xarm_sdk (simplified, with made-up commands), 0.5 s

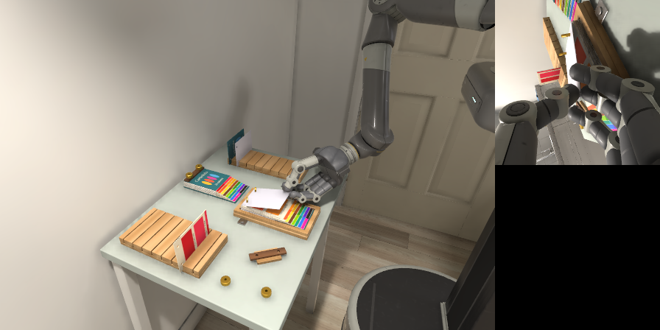R 528 156 68, 67 62 -40, -41 -14 -90, 0, tips 0 -10 174, 30 -1 173, 0 14 178, -30 -1 173. Base. Camera 369 869 599, 32 -79 -53, -93 -37 -1
arm.set_servo_cartesian([528.0, 155.6, 68.2, -114.1, 9.4, -51.6])
arm.set_gripper_position(2)
arm.move_thumb(0.0, -9.6, 174.5)
arm.move_index(30.3, -0.7, 173.2)
arm.move_middle(0.0, 14.0, 178.5)
arm.move_ring(-30.3, -1.3, 173.2)
base.move(0.0, 0.0, 0.0)

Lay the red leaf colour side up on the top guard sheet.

arm.set_servo_cartesian([527.6, 155.7, 68.1, -114.0, 9.3, -51.6])
arm.set_gripper_position(54)
arm.move_thumb(0.0, -16.1, 175.6)
arm.move_index(30.3, 12.8, 177.6)
arm.move_middle(0.0, 16.4, 177.4)
arm.move_ring(-30.3, 13.3, 177.7)
